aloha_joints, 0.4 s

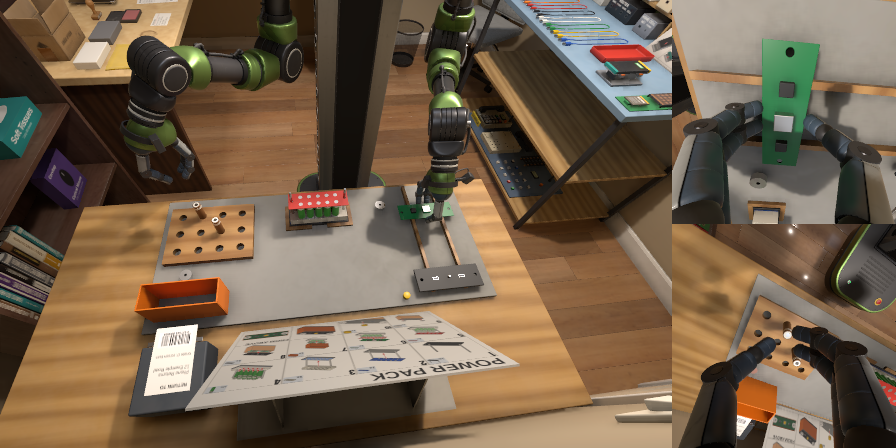R joints 37 -2 120 -13 -80 -162, 394 -487 162, 0 0 -100, -55 84 0, 18, tips 0 -18 146, 12 17 146, -12 17 147. L joints -17 -9 105 -12 -58 -160, 455 124 31, -1 0 -100, 100 -1 -1, 44, tips 0 30 145, 12 -31 146, -12 -30 146. Torso joints 693. Base. Camera 900 -199 688, -54 9 -84, 12 99 3
[-0.301, -0.165, 1.835, -0.212, -1.013, -2.800, 0.35, 0.000, 0.030, 0.145, 0.012, -0.031, 0.146, -0.012, -0.030, 0.146, 0.648, -0.039, 2.099, -0.219, -1.398, -2.833, 0.14, 0.000, -0.018, 0.146, 0.012, 0.017, 0.146, -0.012, 0.017, 0.147, 0.693, 0.000, 0.000, 0.000]

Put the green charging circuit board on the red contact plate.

[-0.303, -0.166, 1.903, -0.205, -1.080, -2.814, 0.23, 0.000, 0.025, 0.144, 0.012, -0.026, 0.146, -0.012, -0.026, 0.146, 0.648, -0.039, 2.099, -0.218, -1.398, -2.833, 0.14, 0.000, -0.017, 0.146, 0.012, 0.016, 0.146, -0.012, 0.018, 0.147, 0.693, 0.000, 0.000, 0.000]
